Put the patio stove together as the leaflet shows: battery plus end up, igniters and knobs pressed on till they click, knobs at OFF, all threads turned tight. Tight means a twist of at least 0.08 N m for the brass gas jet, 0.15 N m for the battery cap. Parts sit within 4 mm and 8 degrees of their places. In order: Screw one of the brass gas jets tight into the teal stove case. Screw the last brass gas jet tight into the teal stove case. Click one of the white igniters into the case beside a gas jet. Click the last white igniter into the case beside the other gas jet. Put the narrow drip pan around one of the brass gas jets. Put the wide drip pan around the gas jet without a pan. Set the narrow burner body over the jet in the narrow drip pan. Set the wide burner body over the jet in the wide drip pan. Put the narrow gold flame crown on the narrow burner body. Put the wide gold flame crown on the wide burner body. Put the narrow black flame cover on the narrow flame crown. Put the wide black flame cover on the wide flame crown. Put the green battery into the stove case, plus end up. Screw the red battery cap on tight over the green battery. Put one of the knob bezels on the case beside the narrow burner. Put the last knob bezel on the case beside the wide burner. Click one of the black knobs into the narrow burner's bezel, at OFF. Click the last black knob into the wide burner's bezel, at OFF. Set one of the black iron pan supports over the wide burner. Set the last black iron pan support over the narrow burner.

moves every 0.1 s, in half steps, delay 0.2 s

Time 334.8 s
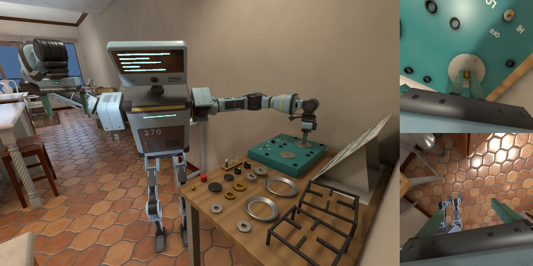C520 R381535413500600500402500481110e323508456 L651603483500600498561501579014e589551530

L496500504502612502500
L496500504502614502500
L496500506500614500500
L498500506500614500500
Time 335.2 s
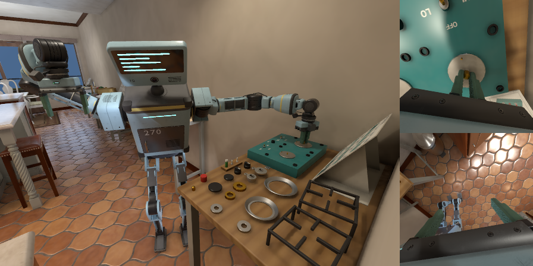C520 R381535413500600500402500481110e323508456 L651604483499600499600501506014e589551530

L498500506502612500500
L498500506502612500500
L500500504502614500500
L500500504500614500500
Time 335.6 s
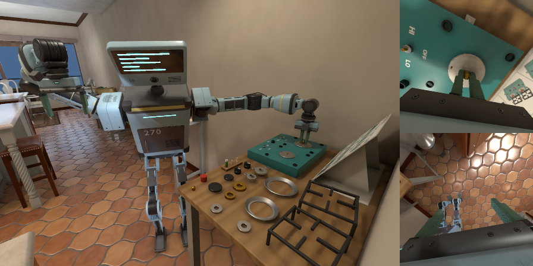C520 R380535413500600500402500481110e323508456 L651604483499600498570499428014e589550530

L500500504500612500500e500504504
L500500504500608498500
L500500502500588500500
L500500502500564500500
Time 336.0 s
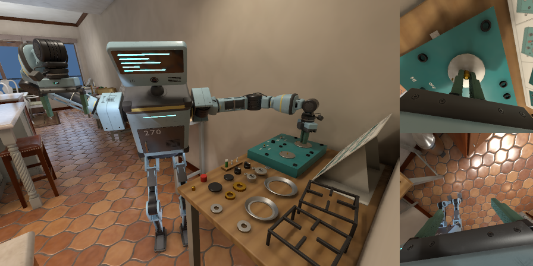C520 R380535413500600500402500481110e323508456 L650604484499600499492499400014e589551530

L500500502500534500500
L500500502500512500500
hold
hold
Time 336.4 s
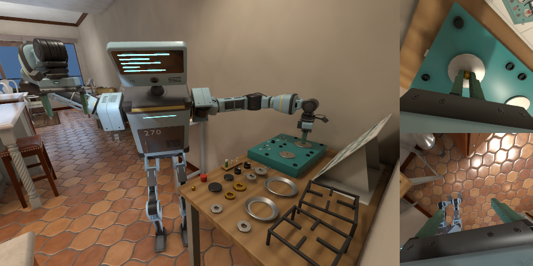C520 R380535413500600500402500481110e323508456 L651604484499600499453498412014e589551530

L500500500500498500512
hold
hold
L500500500500500500500
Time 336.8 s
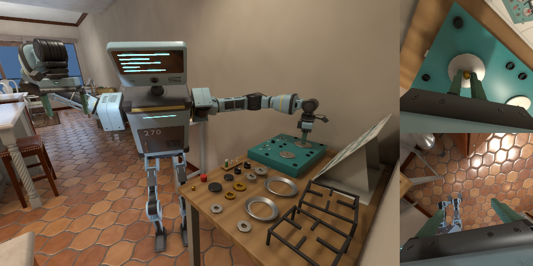C520 R380535413500600500402500481110e323508456 L651604484499600499453499412025e589551530

L500500500500492500500
L500500500500452500500
L500500500500408500500
L500500500500388500500
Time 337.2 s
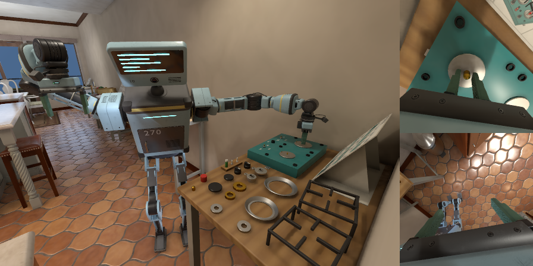C520 R380535413500600500402500481110e323508456 L651604484499600499460499408026e589551530

L500498500500384500500
L500498500502384500500
L500500500502384502500
L500502500500384500500
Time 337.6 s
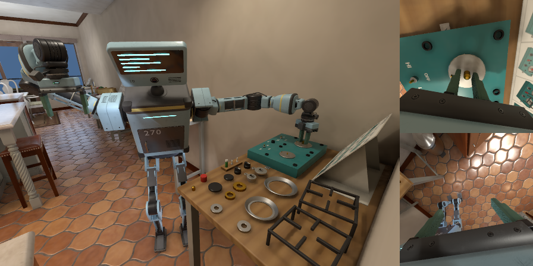C520 R380535413500600500402500481110e323508456 L651603484499600499541499409026e589550531

L500500500500384500500
L500500500500384500500
L500500500500384500500
L500500500500384500500
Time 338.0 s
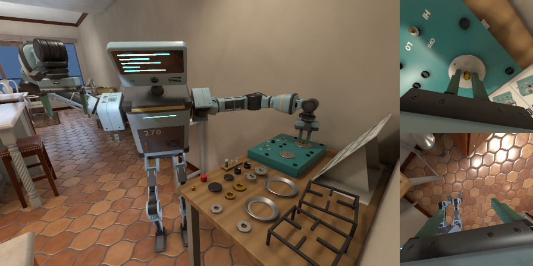C520 R380535413500600500402500481110e323508456 L651603484499600499596501473026e589550530

L500500500500382500500
L500500500500384500500
L500500500500384502500
L500500500500384502500e502508500
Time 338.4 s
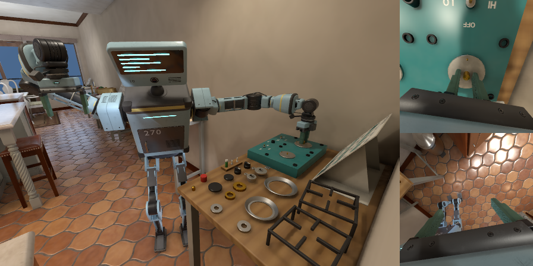C520 R380535413500600500402500481110e323508456 L651604484500600499582501557026e589550531

L498500500502384500500
L500500500502384500500
L500500500500384500500
L500500500500384500500
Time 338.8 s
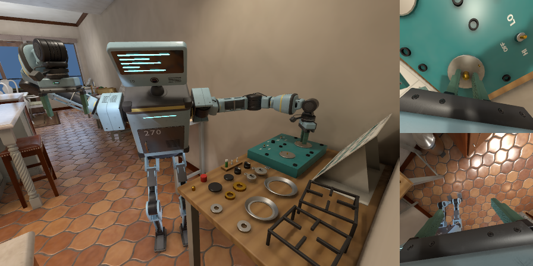C520 R380535413500600500402500481110e323508456 L650603484499600499509501600026e589551530

L500500500500384500500
L500500500500384500500
L500500500500384500500
L500500500500384500500
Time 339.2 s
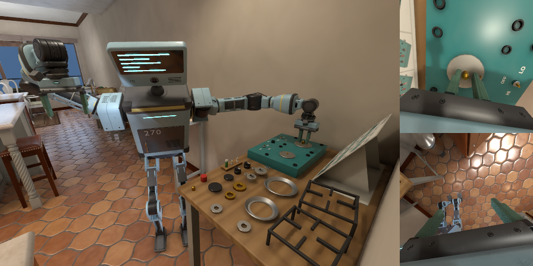C520 R380535413500600500402500481110e323508456 L650604484499600499429500570026e589551530

L500500500500384500500
L500500500500384500500
L500500500502390500500
L500500500502422500500
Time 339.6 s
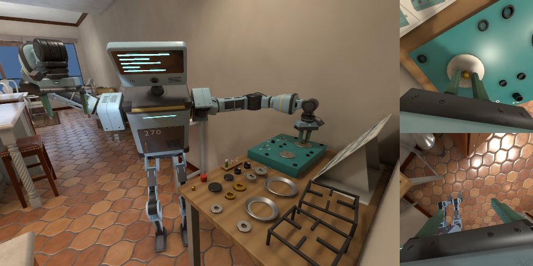C520 R380535413500600500402500481110e323508456 L650604484499600499401499490026e589550530

L500500500500460500474
L500500500500484500500
hold
hold
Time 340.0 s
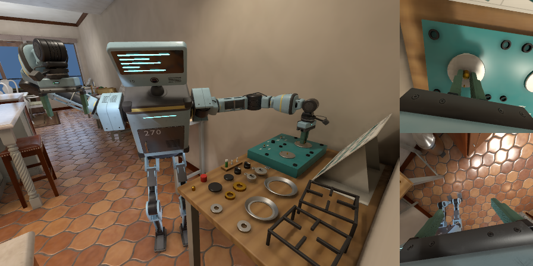C520 R380535413500600500402500481110e323508456 L651604484499600499417499444014e589550530

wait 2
L500500500500548500500
L500500500500596500500
L498500500498612500500
L498500500498614500500
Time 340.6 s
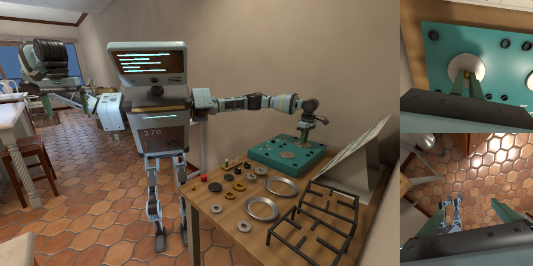C520 R380535413500600500402500481110e323508456 L651604484499600499410499456013e589550530

L498500500500614500500
L496500500500614500500
L496500500500614500500
L496500500500614502500
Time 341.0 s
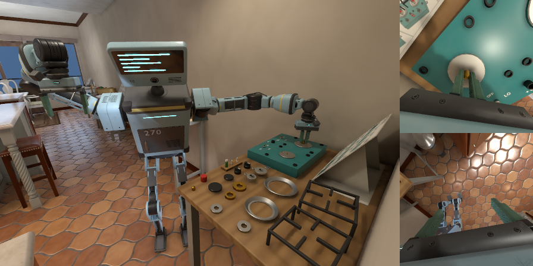C520 R381535413500600500402500481110e323508456 L651604484499600499408500538013e589550530

L494500500500614502500
L494500500500614502500
L494500502500614502500
L494500502500614502500
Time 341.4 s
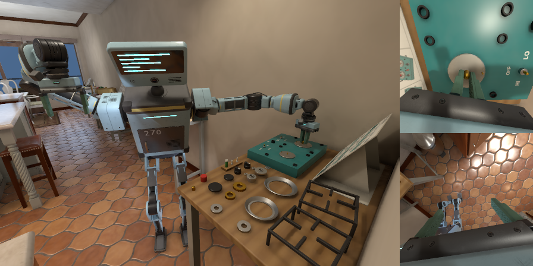C520 R381535413500600500402500481110e323508456 L651604484500600498459501591013e589550530

L494500502502614502500
L494500504502614500500
L494500504500614500500
L494500504502614502500
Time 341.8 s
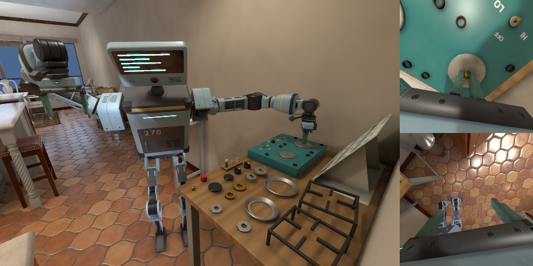C520 R381535413500600500402500481110e323508456 L651604483499600498552502586013e589550530

L496500504502614502500
L496500506502614500500
L496500506502614500500
L498500506502614500500
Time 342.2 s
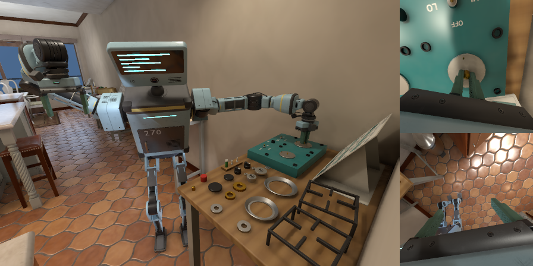C520 R381535413500600500402500481110e323508456 L651604483499600498599501516013e589550530

L498500506502614500500
L498500506502614500500
L500500504500612500500
L500500504500612500500
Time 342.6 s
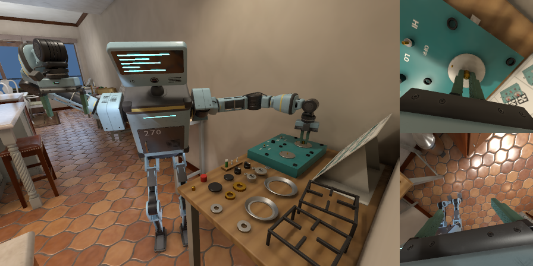C520 R380535413500600500402500481110e323508456 L651604483499600498576500436013e589550530

L500500504500614500500
L500500504500610500500
L500500502500590500500e500504502
L500500502500564500500
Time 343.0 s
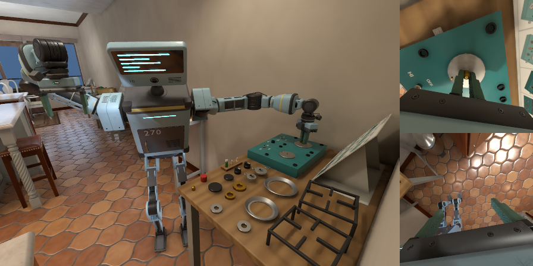C520 R380535413500600500402500481110e323508456 L650604484499600499502499400013e589550530

L500500502500534500500
hold
hold
L500500502500500500513
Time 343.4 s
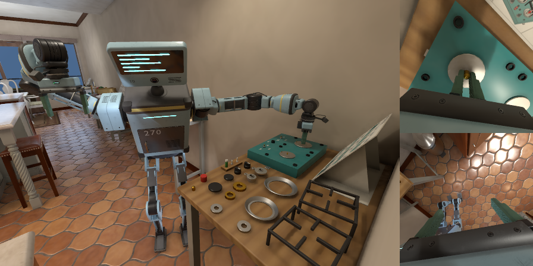C520 R380535413500600500402500481110e323508456 L650604484499600499453499412013e589550530

hold
hold
hold
L500500498500492500500
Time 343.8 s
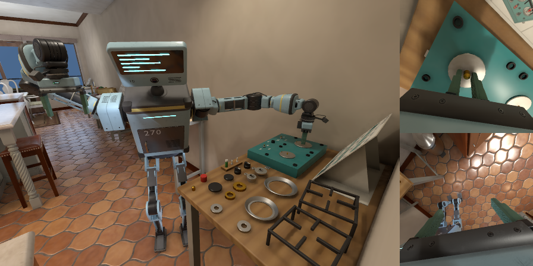C520 R380535413500600500402500481110e323508456 L650604484499600499453499412026e589550530

L500500498500454500500
L500500500500412500500
L500498500500392500500
L500498500500390500500
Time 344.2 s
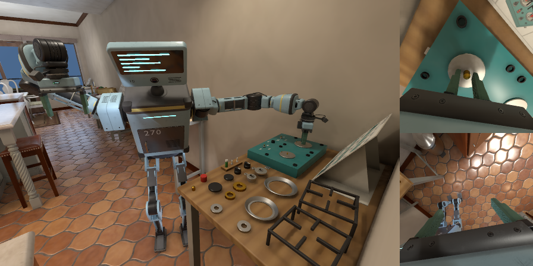C520 R380535413500600500402500481110e323508456 L650604484499600499466499406026e589550530

L500500500500390500500
L500500500500388500500
L500500500500388500500
L500500500502388500500
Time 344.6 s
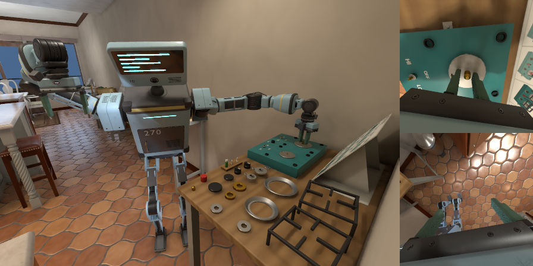C520 R380535413500600500402500481110e323508456 L650604484499600499546499411026e589550531

L500500500502390500500
L500500500500390500500
L500500500500390500500
L500500500500390500500
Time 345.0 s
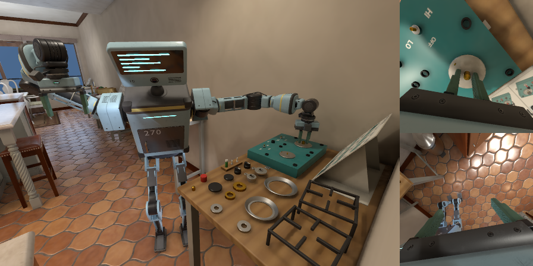C520 R380535413500600500402500481110e323508456 L650604484499600499597500475026e589550530

L500500500500388500500
L500500500500388500500e502508502
L500500500500390502500
L500500498500396502500
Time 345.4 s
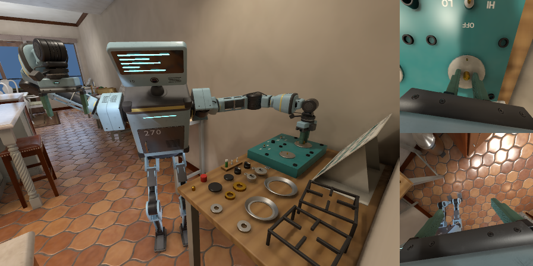C520 R380535413500600500402500481110e323508456 L650604484499600499583501556026e589549531

L500502500500426500500
L500500500500460500473
L500500502500484500500
L500500500
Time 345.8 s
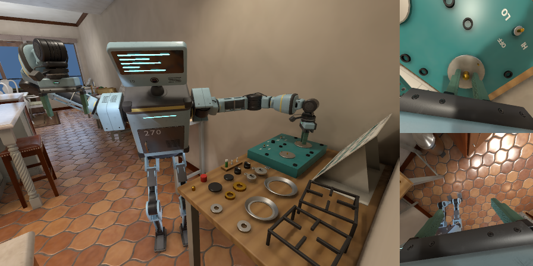C520 R380535413500600500402500481110e323508456 L651604484499600499526502597026e589550530

hold
hold
hold
L500500502500544500500
L500500502500590500500
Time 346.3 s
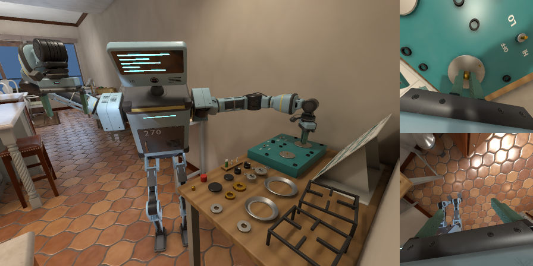C520 R380535413500600500402500481110e323508456 L650603484499600498519502598014e589550530

L502500502500606500500
L502500502500606500500
L502500502500606500500
L502500502500606500500
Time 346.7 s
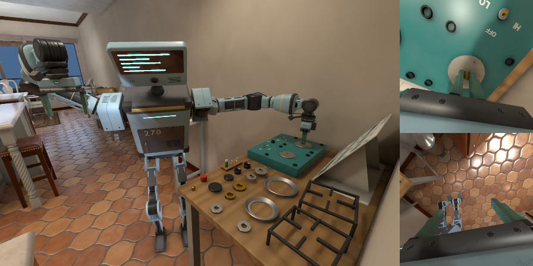C520 R380535413500600500402500481110e323508456 L651604484499600499566502575014e589550530

L502500500500606500500
L502500500500608500500
L500500500498606500500
L500500500498606500500
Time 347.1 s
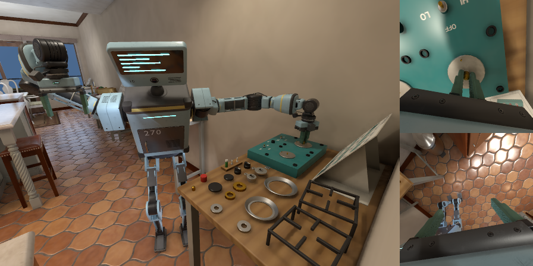C520 R380535413500600500402500481110e323508456 L651604484499600499600501505014e589551530

L500500500500608500500
L500500500500608500500
L500500498500608500500
L498500498500608500500
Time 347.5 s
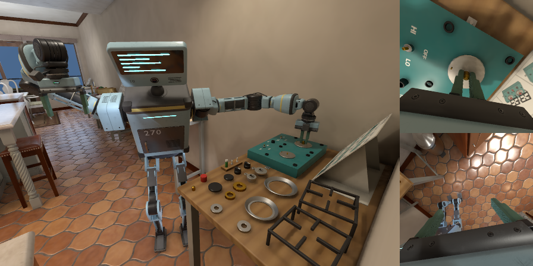C520 R381535413500600500402500481110e323508456 L651604484499600499573500431014e589551530

L498500498500608500500
L498500500500604500500
L500500500500586500500
L500500500500564500500
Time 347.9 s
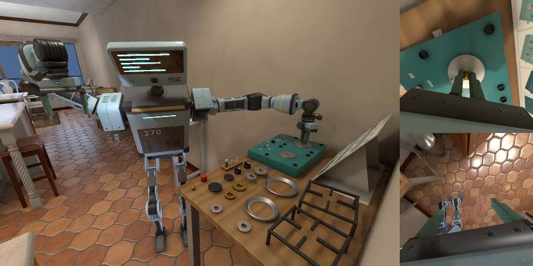C520 R380535413500600500402500481110e323508456 L651604484499600499501499400014e589551530

L500500500500534500500
L500500500500512500500
hold
hold
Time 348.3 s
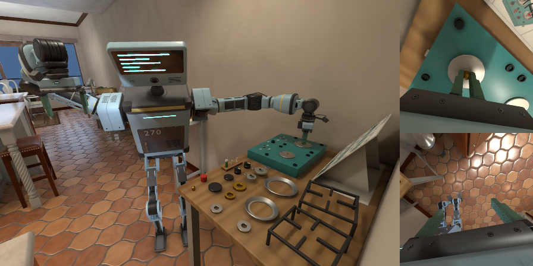C520 R380535413500600500402500481110e323508456 L651604484500600499456499410014e589550530

L500500500500502500513
hold
hold
hold
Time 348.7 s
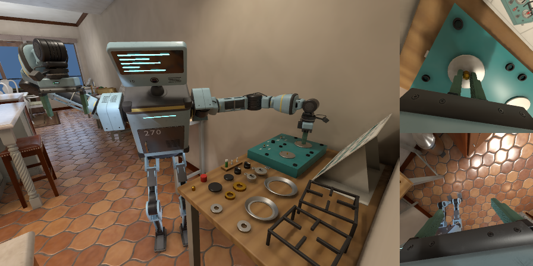C520 R380535413500600500402500481110e323508456 L651604484500600499453499412025e589550530

L498490500500498500500
L496470498
L483460489500492500500
L457464478500484500500e495486524
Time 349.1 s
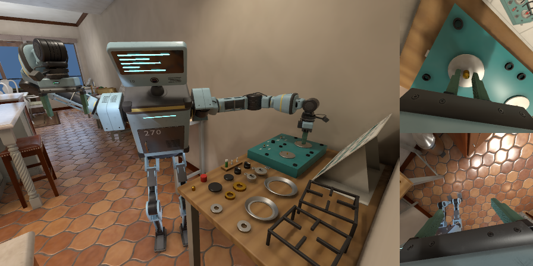C520 R380535413500600500402500481110e323508456 L651602484500600499454499411027e589550530

L432472467500476500500e492476532
L410480453500466500500
L395488447500456500500
L389492442500450500500
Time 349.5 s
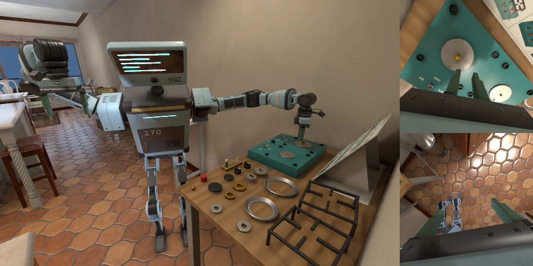C520 R380535413500600500402500481110e323508456 L640595478500600499467499406027e588547534

L387496440500446502500
L387500440498440502500
L385500440498436502500
L385500440500434502500
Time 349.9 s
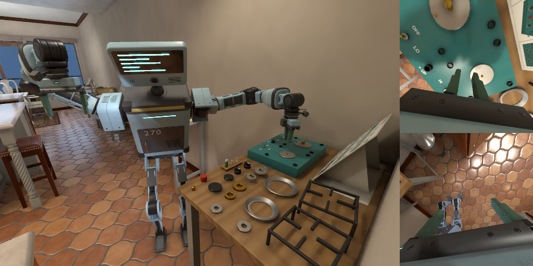C520 R380535413500600500402500481110e323508456 L618593467500600500499500400027e586543538

L387502440500432502500
L389504440498432502500
L391504442498432502500
L393504445500432502500
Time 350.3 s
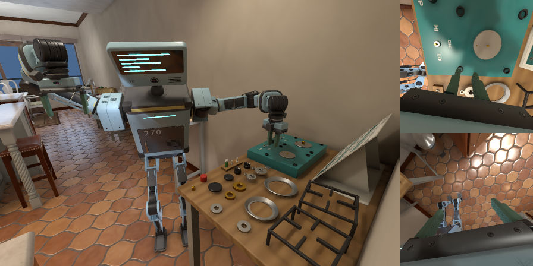C520 R380535413500600500402500481110e323508456 L590593454500600500552500415027e588548532

L393504445500430502500e501564408
L393506445500430502500e493548404
L391506442500430500500e487528399
L389506442500428502500e481506397
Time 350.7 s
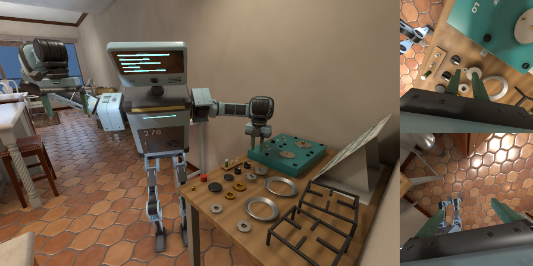C520 R380535413500600500402500481110e323508456 L566594442500600500588500452027e590562514

L387506442500428502500e479488401
L387510442500432502500e473478403
L385512442500434502500e465472400
L387514442500436502500e455476400
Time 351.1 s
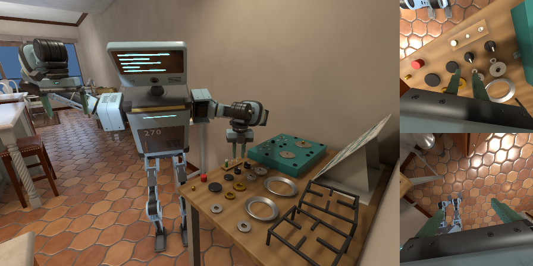C520 R380535413500600500402500481110e323508456 L542595430500600500600500502027e586565492

L389516442500440500500e445494401
L389520442498444500500e435506405
L393526447498450502500
L404530451500458502500
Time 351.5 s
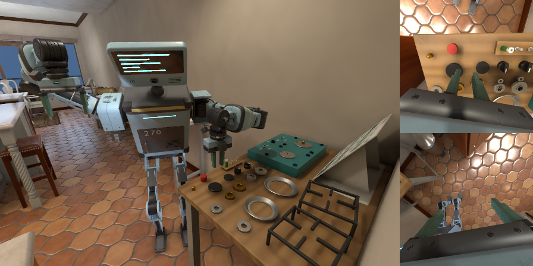C520 R380535413500600500402500481110e323508456 L517598418500600501588499547027e576560470

L420536460500466502500
L441540469498476502500
L461538480498484502500
L480534491500490500500
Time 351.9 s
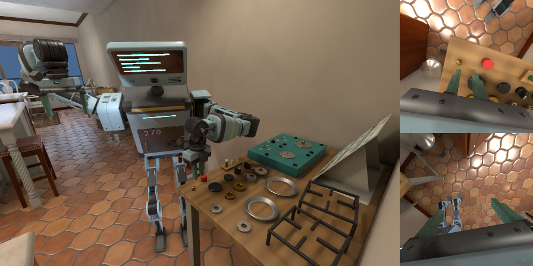C520 R380535413500600500402500481110e323508456 L499604409500600501572499569027e560564453

L492524496500494500500
L498512498
L500506500
hold
